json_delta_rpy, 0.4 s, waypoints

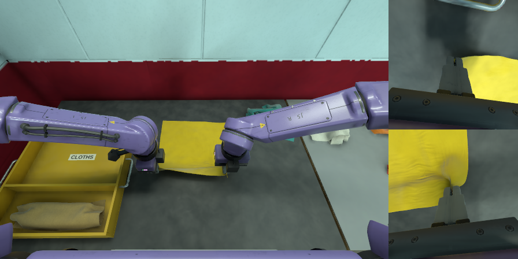R 368 -108 69, 1 0 -100, 0 -100 0, 2. L 367 134 67, 0 0 -100, 100 0 0, 2. Base. Head 0 54. Camera 123 0 638, 58 0 -81, 0 -100 0

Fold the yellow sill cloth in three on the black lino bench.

{"right": {"position": {"x": 1.6, "y": -0.1, "z": 1.7}, "rotation": {"roll": 0.5, "pitch": 2.3, "yaw": 0.0}, "grip": 0.01}, "left": {"position": {"x": 3.8, "y": 0.0, "z": 2.6}, "rotation": {"roll": 0.0, "pitch": 2.5, "yaw": -0.1}, "grip": 0.00}, "head": {"pan": -0.2, "tilt": -0.1}}
